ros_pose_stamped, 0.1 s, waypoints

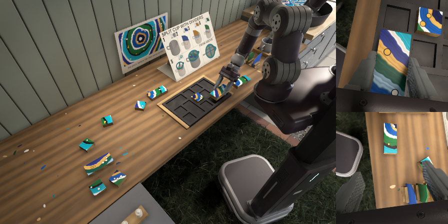R 410 -105 236, 3 55 -84, 85 43 31, 94. L 330 235 63, -23 53 -82, 91 42 1, 50. Base. Camera -421 760 844, 65 -19 -74, -30 -96 -1
right_pose: {position: {x: 0.4099, y: -0.1053, z: 0.2364}, orientation: {x: -0.467, y: -0.836, z: -0.257, w: 0.127}}
right_gripper: {position: 0.0940}
left_pose: {position: {x: 0.3303, y: 0.2351, z: 0.0625}, orientation: {x: -0.514, y: -0.803, z: -0.168, w: 0.252}}
left_gripper: {position: 0.0500}
base: {forward: 0.0000, left: 0.0000, turn_left: 0.000}

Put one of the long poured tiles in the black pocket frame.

right_pose: {position: {x: 0.4094, y: -0.1050, z: 0.2367}, orientation: {x: -0.467, y: -0.837, z: -0.258, w: 0.127}}
left_pose: {position: {x: 0.3298, y: 0.2352, z: 0.0558}, orientation: {x: -0.514, y: -0.803, z: -0.167, w: 0.250}}
left_gripper: {position: 0.0400}
base: {forward: 0.0000, left: 0.0003, turn_left: 0.001}
